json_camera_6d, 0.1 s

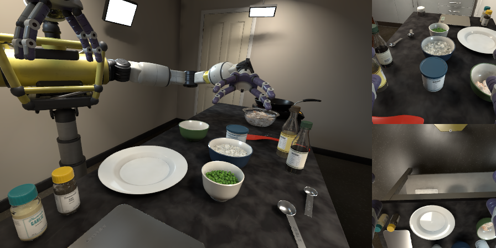R -435 -247 638, -6 94 33, 47 -26 84, 202, tips 29 -117 235, 29 116 235, -29 116 235, -29 -116 235. L 250 -117 798, -29 60 -74, -96 -15 26, 202, tips 29 117 235, 29 -117 234, -29 -117 234, -29 117 234. Camera 337, 6 -94 -33
{"right": {"position": [-0.435, -0.247, 0.638], "rotation": [-0.879, -0.202, 0.431, 0.472, -0.262, 0.842], "gripper": 0.202, "thumb": [0.029, -0.117, 0.235], "index": [0.029, 0.116, 0.235], "middle": [-0.029, 0.116, 0.235], "ring": [-0.029, -0.116, 0.235]}, "left": {"position": [0.250, -0.117, 0.798], "rotation": [-0.045, -0.784, -0.620, -0.956, -0.147, 0.255], "gripper": 0.202, "thumb": [0.029, 0.117, 0.235], "index": [0.029, -0.117, 0.234], "middle": [-0.029, -0.117, 0.234], "ring": [-0.029, 0.117, 0.234]}}

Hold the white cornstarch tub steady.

{"right": {"position": [-0.435, -0.247, 0.638], "rotation": [-0.880, -0.202, 0.431, 0.472, -0.262, 0.842], "gripper": 0.202, "thumb": [0.029, -0.113, 0.235], "index": [0.029, 0.112, 0.235], "middle": [-0.029, 0.112, 0.235], "ring": [-0.029, -0.112, 0.235]}, "left": {"position": [0.250, -0.116, 0.798], "rotation": [-0.043, -0.784, -0.620, -0.956, -0.148, 0.254], "gripper": 0.202, "thumb": [0.029, 0.113, 0.235], "index": [0.029, -0.112, 0.234], "middle": [-0.029, -0.112, 0.234], "ring": [-0.029, 0.113, 0.234]}}
